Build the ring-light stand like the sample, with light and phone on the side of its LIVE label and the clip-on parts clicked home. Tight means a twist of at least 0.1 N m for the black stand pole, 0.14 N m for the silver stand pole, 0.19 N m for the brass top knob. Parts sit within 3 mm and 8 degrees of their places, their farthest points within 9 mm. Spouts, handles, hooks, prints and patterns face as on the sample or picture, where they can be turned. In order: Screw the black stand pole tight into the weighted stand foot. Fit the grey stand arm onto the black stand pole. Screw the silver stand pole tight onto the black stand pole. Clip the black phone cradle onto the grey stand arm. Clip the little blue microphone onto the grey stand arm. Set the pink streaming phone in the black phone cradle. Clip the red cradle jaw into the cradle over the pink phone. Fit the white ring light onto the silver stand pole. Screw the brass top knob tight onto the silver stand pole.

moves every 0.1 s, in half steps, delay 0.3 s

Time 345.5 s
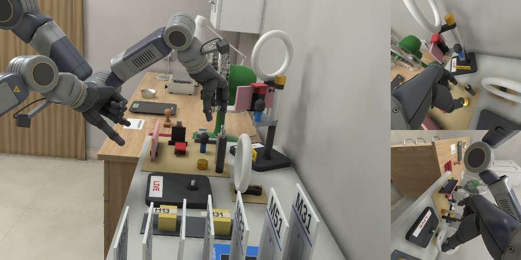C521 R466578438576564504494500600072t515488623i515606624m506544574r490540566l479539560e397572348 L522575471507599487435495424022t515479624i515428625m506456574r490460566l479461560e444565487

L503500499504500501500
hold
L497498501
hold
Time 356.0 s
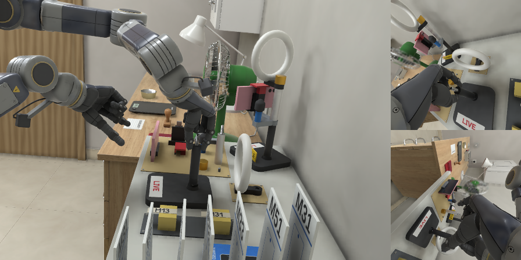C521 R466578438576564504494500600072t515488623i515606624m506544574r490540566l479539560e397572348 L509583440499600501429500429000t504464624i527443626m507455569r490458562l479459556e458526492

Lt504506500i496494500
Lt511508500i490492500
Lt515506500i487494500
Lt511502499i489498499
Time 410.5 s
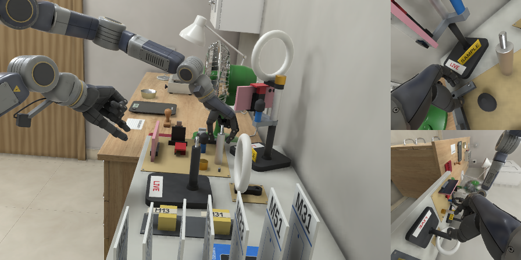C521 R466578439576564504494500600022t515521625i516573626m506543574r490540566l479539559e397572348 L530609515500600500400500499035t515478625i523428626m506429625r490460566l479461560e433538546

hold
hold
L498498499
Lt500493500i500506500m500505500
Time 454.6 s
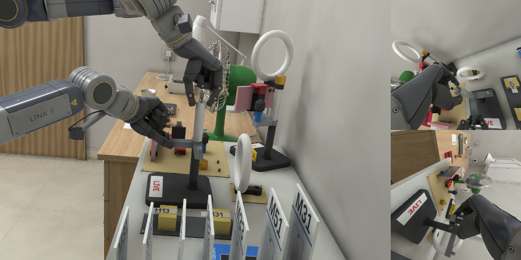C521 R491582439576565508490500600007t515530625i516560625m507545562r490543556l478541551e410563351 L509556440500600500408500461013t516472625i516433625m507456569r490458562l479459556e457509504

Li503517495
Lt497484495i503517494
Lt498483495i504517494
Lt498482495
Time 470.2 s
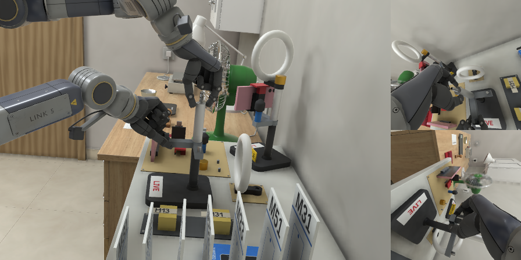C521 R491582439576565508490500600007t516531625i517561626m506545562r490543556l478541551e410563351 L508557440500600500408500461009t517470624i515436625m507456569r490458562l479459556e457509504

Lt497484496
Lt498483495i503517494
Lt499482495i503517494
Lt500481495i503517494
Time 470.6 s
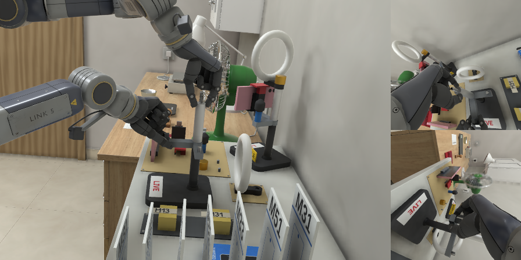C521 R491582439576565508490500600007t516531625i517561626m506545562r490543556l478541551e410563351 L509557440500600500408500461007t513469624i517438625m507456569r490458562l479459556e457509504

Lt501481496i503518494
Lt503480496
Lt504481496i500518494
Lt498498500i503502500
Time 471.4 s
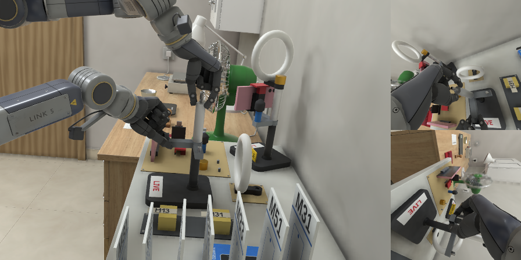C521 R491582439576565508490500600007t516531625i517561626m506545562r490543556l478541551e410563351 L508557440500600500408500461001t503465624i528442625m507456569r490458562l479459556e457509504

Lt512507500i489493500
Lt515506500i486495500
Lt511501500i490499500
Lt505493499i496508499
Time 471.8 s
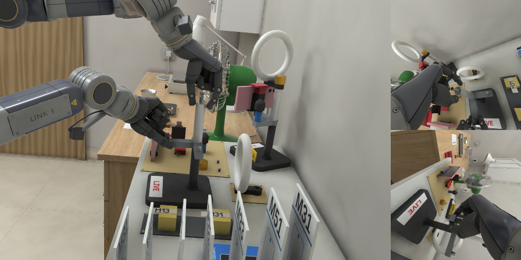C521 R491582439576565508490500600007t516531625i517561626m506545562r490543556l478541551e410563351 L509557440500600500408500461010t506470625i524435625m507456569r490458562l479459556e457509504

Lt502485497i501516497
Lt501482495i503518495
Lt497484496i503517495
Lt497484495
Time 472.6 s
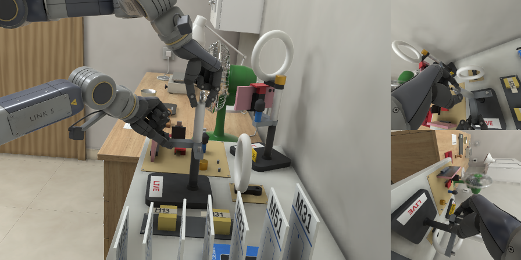C521 R491582439576565508490500600007t516531625i517561626m506545562r490543556l478541551e410563351 L509557440500600500408500461007t513468624i517438626m507456569r490458562l479459556e457509504

Lt502480496i502518494
hold
Lt505481496i497517494
Lt498499500i503500500
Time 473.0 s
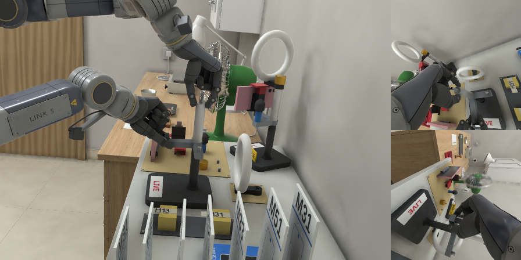C521 R491582439576565508490500600007t516531625i517561626m506545562r490543556l478541551e410563351 L508557440500600500408500461003t506466624i525441625m507456569r490458562l479459556e457509504

Lt496502500i504498500
Lt497503500i503496500
Lt502506500i498494500
Lt509508500i491493500
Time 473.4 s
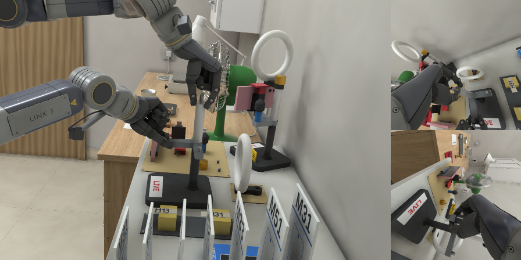C521 R491582439576565508490500600007t516531625i517561626m506545562r490543556l478541551e410563351 L508557440500600500408500461001t502464624i529442625m507456569r490458562l479459556e457509504

Lt514507500i487494500
Lt513503500i489497500
Lt508496499i495504499
Lt503488498i499512498
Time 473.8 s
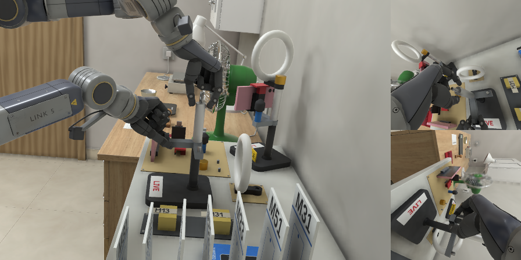C521 R491582439576565508490500600007t516531625i517561626m506545562r490543556l478541551e410563351 L509557440500600500408500461012t510472624i521434625m507456569r490458562l479459556e457509504

Lt501482496i502518496
Lt497484496i502517496
Li503517495
Lt497484495
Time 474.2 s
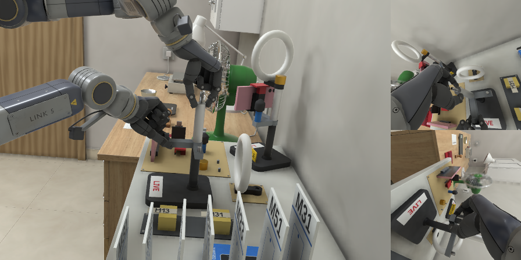C521 R491582439576565508490500600007t516531625i517561626m506545562r490543556l478541551e410563351 L509557440500600500408500461007t517469624i515437625m507456569r490458562l479459556e457509504

Lt498483495i504517494
Lt499482495
Lt499481496i503518494
Lt501480496i502518494
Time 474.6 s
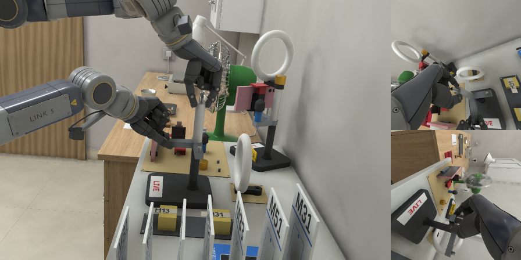C521 R491582439576565508490500600007t516531625i517561626m506545562r490543556l478541551e410563351 L509557440500600500408500461007t512469624i518438626m507456569r490458562l479459556e457509504

hold
Lt505481496i499517494
Lt498498500i503501500
Lt496501500i504498500
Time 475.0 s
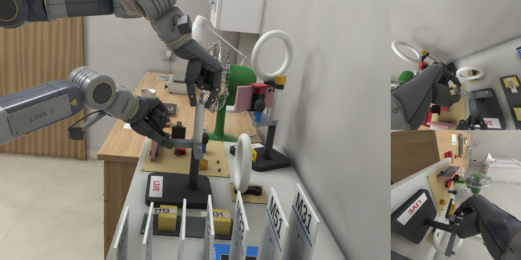C521 R491582439576565508490500600007t516531625i517561626m506545562r490543556l478541551e410563351 L508557440500600500408500461001t505465624i525441626m507456569r490458562l479459556e457509504

Lt496502500i503497500
Lt499504500i500495500
Lt506507500i494493500
Lt513507500i488493500
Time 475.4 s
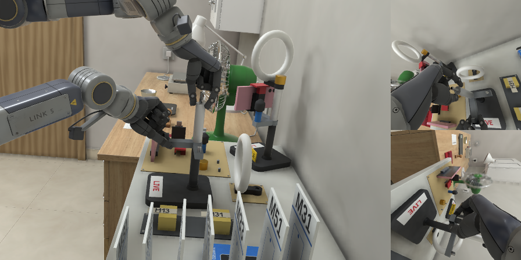C521 R491582439576565508490500600007t516531625i517561626m506545562r490543556l478541551e410563351 L508557440500600500408500461002t501465624i530441625m507456569r490458562l479459556e457509504

Lt515505500i487495500
Lt510500499i492501499
Lt505491498i498510498
Lt501484496i501517496
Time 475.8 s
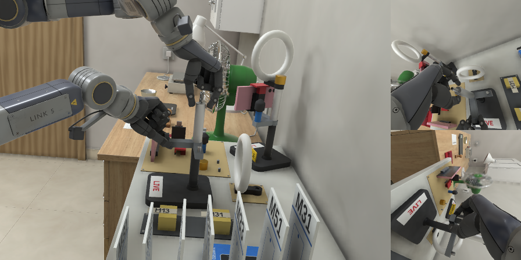C521 R491582439576565508490500600007t516531625i517561626m506545562r490543556l478541551e410563351 L509557440500600500408500461013t513472625i518433625m507456569r490458562l479459556e457509504

Lt501483496i502517496
Lt497484496i503517495
hold
Lt497483495i504517494
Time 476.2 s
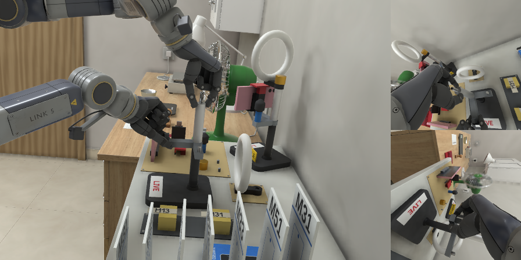C521 R491582439576565508490500600007t516531625i517561626m506545562r490543556l478541551e410563351 L509557440500600500408500461007t517469624i515437625m507456569r490458562l479459556e457509504

Lt498482495i504517494
Lt499481495
L497500501i502518494
Lt502481496
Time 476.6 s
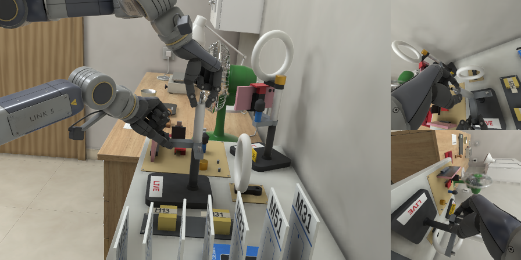C521 R491582439576565508490500600007t516531625i517561626m506545562r490543556l478541551e410563351 L509557440500600500408500461006t511468624i519438625m507456569r490458562l479459556e457509504

Lt504481496i500518494
hold
Lt497500500i504500500
Lt496503500i504496500
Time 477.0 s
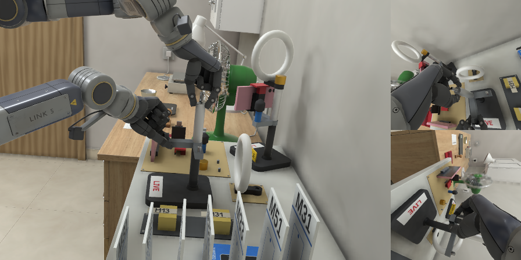C521 R491582439576565508490500600007t516531625i517561626m506545562r490543556l478541551e410563351 L508557440500600500408500461001t505465624i525442625m507456569r490458562l479459556e457509504

Lt498504500i502495500
Lt503506500i497493500
Lt510507500i490493500
Lt514506500i486494500
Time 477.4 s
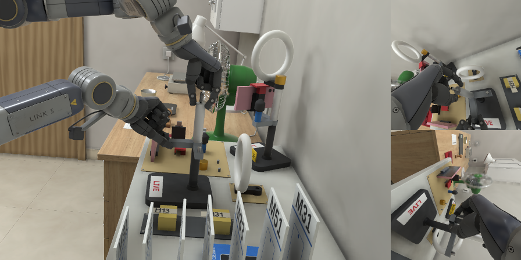C521 R491582439576565508490500600007t516531625i517561626m506545562r490543556l478541551e410563351 L509557440500600500408500461003t501466624i530440625m507456569r490458562l479459556e457509504

Lt512502500i489498500
Lt507495499i496506499
Lt503486497i501514497
Lt501482496i502518496
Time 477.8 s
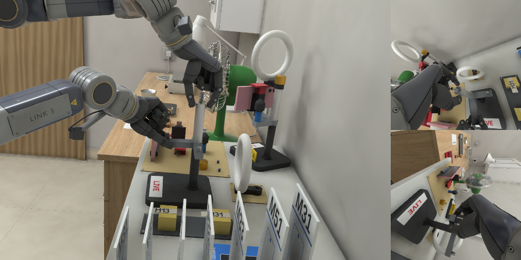C521 R491582439576565508490500600007t516531625i517561626m506545562r490543556l478541551e410563351 L509557440500600500408500461013t515472624i516433625m507456569r490458562l479459556e457509504

Lt497484496i502517496
hold
Lt497484495i504517494
Lt498483495
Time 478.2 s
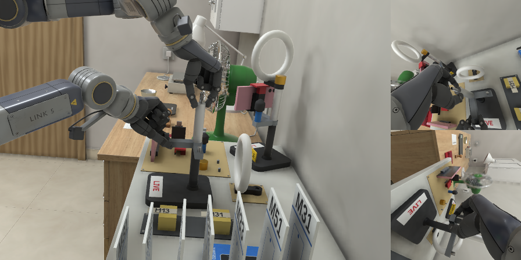C521 R491582439576565508490500600007t516531625i517561626m506545562r490543556l478541551e410563351 L508557440500600500408500461007t516468624i515437625m507456569r490458562l479459556e457509504

Lt498482495i504517494
Lt500481495i503517494
Lt501480496
Lt503480496i500518494
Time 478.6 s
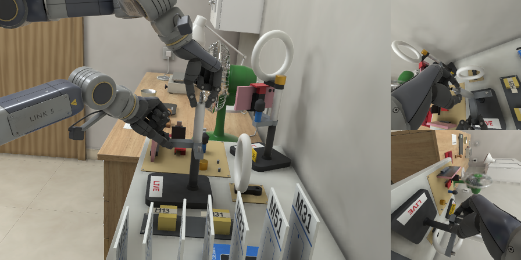C521 R491582439576565508490500600007t516531625i517561626m506545562r490543556l478541551e410563351 L509557440500600500408500461006t511468624i519438625m507456569r490458562l479459556e457509504

hold
Lt497498500i504502500
Lt496501500i505498500
Lt496502500
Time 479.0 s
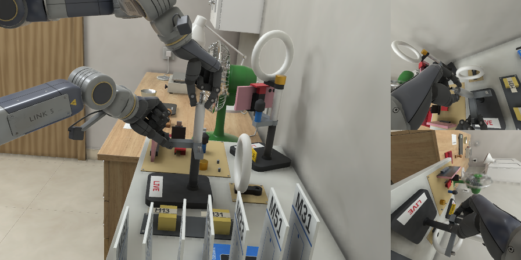C521 R491582439576565508490500600007t516531625i517561626m506545562r490543556l478541551e410563351 L508557439500600500408500461000t504464624i525442625m507456569r490458562l479459556e457509504

Lt501504500i500495500
Lt508507500i493493500
Lt514507500i488493500
Lt513505500i487496500
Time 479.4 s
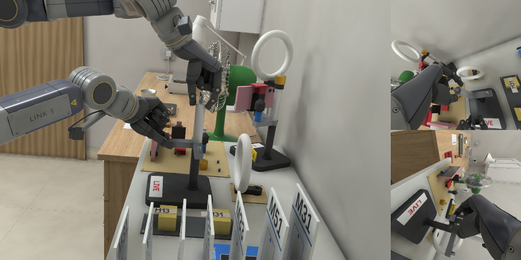C521 R491582439576565508490500600007t516531625i517561626m506545562r490543556l478541551e410563351 L509557440500600500408500461004t501466624i530439625m507456569r490458562l479459556e457509504

Lt508498499i492502499
Lt503489498i498511498
Lt501483496i502518496
Lt497484496i503518496
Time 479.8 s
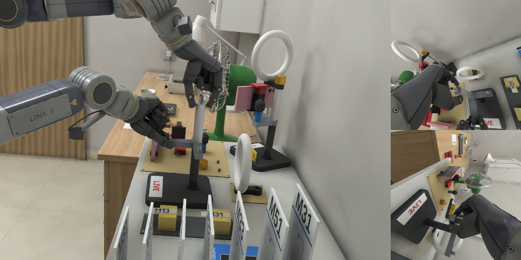C521 R491582439576565508490500600007t516531625i517561626m506545562r490543556l478541551e410563351 L508557440500600500408500461012t516472624i515433625m507456569r490458562l479459556e457509504

Li503517495
L497500501t497484495
Lt499483495i504517494
Lt499482495
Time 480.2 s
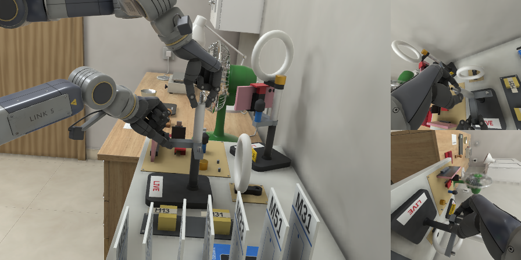C521 R491582439576565508490500600007t516531625i517561626m506545562r490543556l478541551e410563351 L509557440500600500408500461007t514469624i516438626m507456569r490458562l479459556e457509504

Lt500481495i504517494
Lt501480496i502517494
L497500501i500518494
Lt504481496
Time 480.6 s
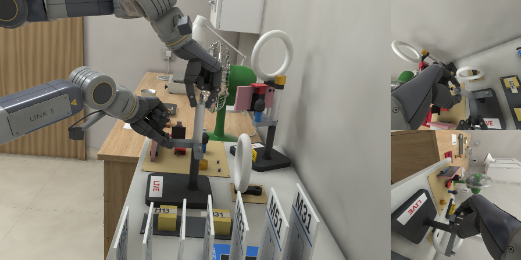C521 R491582439576565508490500600007t516531625i517561626m506545562r490543556l478541551e410563351 L508557440500600500408500461005t509468624i521439626m507456569r490458562l479459556e457509504

Lt497497500i503503500
Lt495499500i504500500
Lt494501499i505499499
Lt498502499i502497499
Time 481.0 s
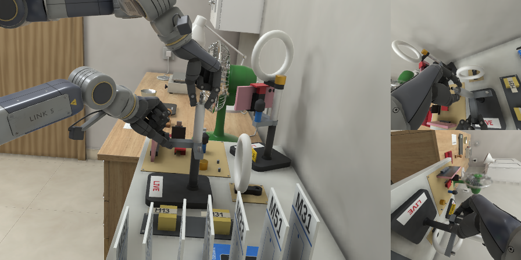C521 R491582439576564508490500600007t516531625i517561626m506545562r490543556l478541551e410563351 L508557440500600500408500461002t505465625i526441626m507456569r490458562l479459556e457509504

Rt502513496i501488496 Lt505506500i496494500
Lt512507500i489493500
Lt515506500i486495500
Lt511501500i491499500
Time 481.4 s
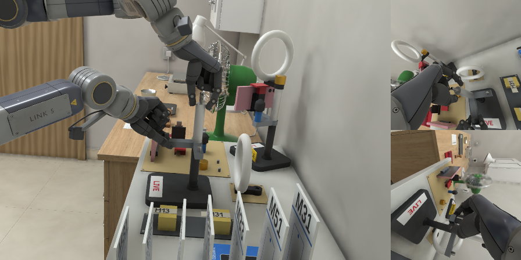C521 R491582439576565508490500600007t516531625i516561626m506545562r490543556l478541551e410563351 L508557440500600500408500461006t502468624i529438625m507456569r490458562l479459556e457510504

Lt505493499i496507499
Lt502485497i501515497
Lt500482495i502518495
Lt497484495
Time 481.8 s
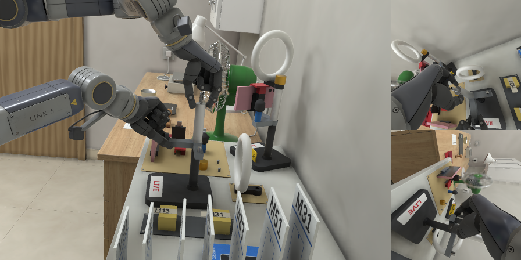C521 R491582439576565508490500600007t516532625i516561626m507545562r490543556l478541551e410563351 L508557440500600500408500461010t517470624i516435625m507456569r490458562l479459556e457510504

Li503517495
Lt497484495
Lt497483495i505517494
Lt497482495i505518494
Lt497481495
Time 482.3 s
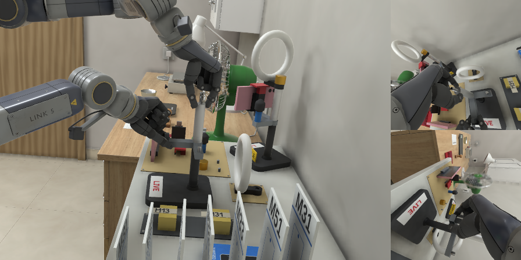C521 R491582439576565508490500600007t516532625i516561626m507545562r490543556l478541551e410563351 L509557440500600500408500461007t516468624i516437626m507456569r490458562l479459556e457509504

Lt497480496i501518494
Li499518494
Lt498480495i498518494
Lt499487497i499512496
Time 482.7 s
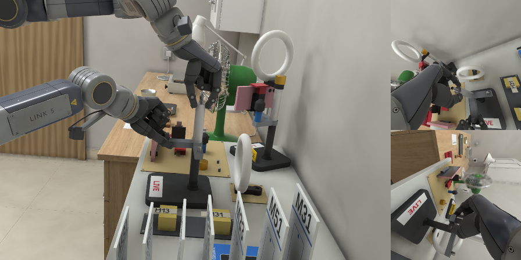C521 R491582439576565508490500600007t516532625i516561626m507545562r490543556l478541551e410563351 L508557440500600500408500461005t514468625i524439626m507456569r490458562l479459556e457509504

Lt494494499i502503499
Lt489500499i505497500
Lt490501498i503495500
Lt498504498i498493500
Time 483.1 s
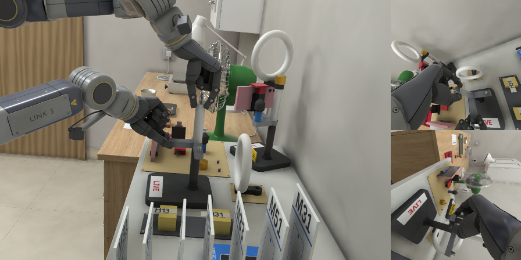C521 R491582439576565508490500600007t516532625i516562626m507545562r490543556l478541551e410563351 L508557439500600500408500461001t510466626i527444625m507456569r490458562l479459556e457509503

Lt508507499i491492500
Rt501512497 Lt513507500i488494500
Lt499499500i500501500
Lt500499500i499500500m500500502r500501501
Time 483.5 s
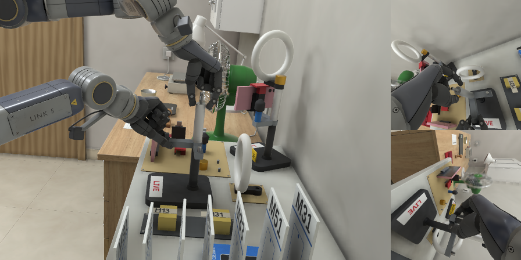C521 R491582439576565507490500600007t516532625i516561626m507545562r490543556l478541551e410563351 L509557440500600500408500461009t505470624i526436625m507456569r490458562l479459556e457509504

Lt504501500i494499500m500501505r500500502l500502503
Lt507503500r500500502
Lt505504500i497497500r500500502l500501503
Li499498500
